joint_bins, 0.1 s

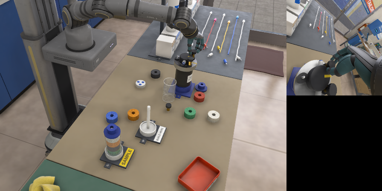R joints 32 59 55 55 -15 60 -56, 630 31 201, -1 -1 -100, 55 84 -1, 24, tips 13 20 105, 18 57 106, 3 56 105. Torso joints 522. Base. Camera 777 -1001 830, -26 70 -66, 93 36 1

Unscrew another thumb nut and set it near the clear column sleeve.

116 107 104 148 124 103 180 103 128 128 128 128 128 128 128 128 128 128 128 128 128
